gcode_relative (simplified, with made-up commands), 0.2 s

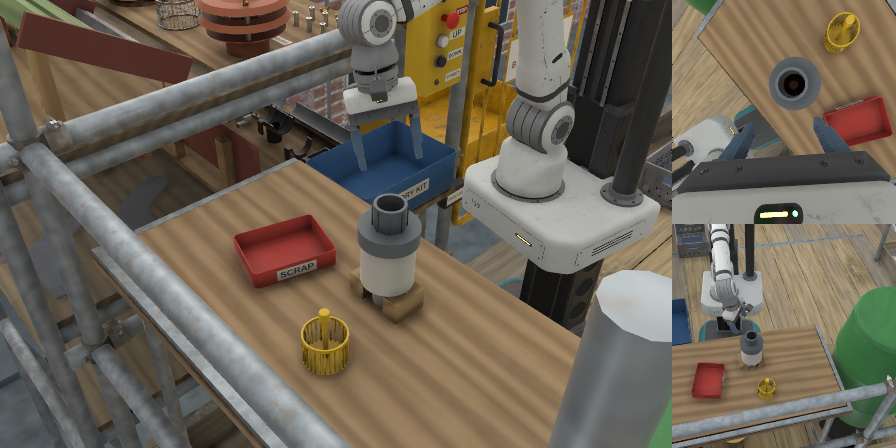R 519 93 286, -8 21 -97, 90 -41 -17, 83. Camera 1071 851 866, -40 -68 -61, -86 52 -1

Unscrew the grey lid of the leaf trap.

G91 G1 X17.7 Y23.3 Z-6.9 A-8.4 B-2.1 C-5.5 S74.0
